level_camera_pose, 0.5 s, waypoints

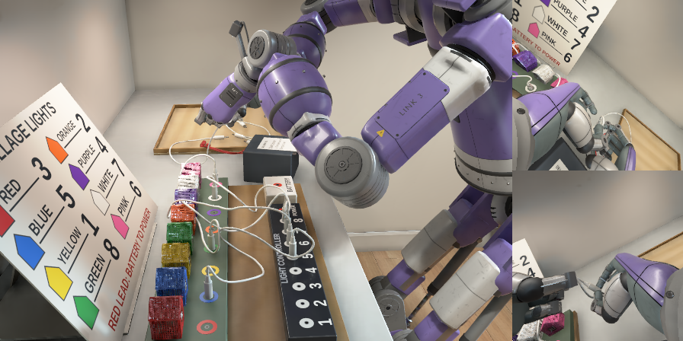R -98 343 1033, -45 58 -68, -84 0 55, 0, tips 17 37 106, 19 55 108, 6 45 63, -11 43 56. L -94 297 1013, -20 48 85, 68 -56 47, 13, tips 18 -28 106, 18 -67 107, 6 -44 75, -10 -41 66. Base. Camera 465, -1 40 92, 100 1 0
R476586508455558432416500555000t500500500i500500500m500500500r500500500 L477574503480548585568444547013t500500500i500500500m500500500r500500500 B500500500

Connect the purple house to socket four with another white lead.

Rt503520488i504480485m500499500 L476578506478545587568443546012
